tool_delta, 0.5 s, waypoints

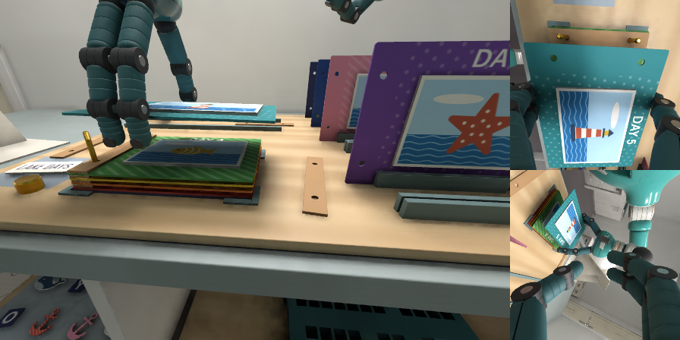R 104 -108 332, -79 31 -53, -6 -90 -44, 28, tips 0 -23 145, 12 22 147, -12 22 147. L -96 40 234, 0 100 0, 10 0 100, 123, tips 0 72 146, 12 -67 147, -12 -68 147. Base. Head 13 25. Camera 897, 0 42 91, 100 0 0

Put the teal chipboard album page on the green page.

R500500500500500500500t500500500i500500500m500500500 L513500506496498499485t500489503i500509502m500508502 B500500500
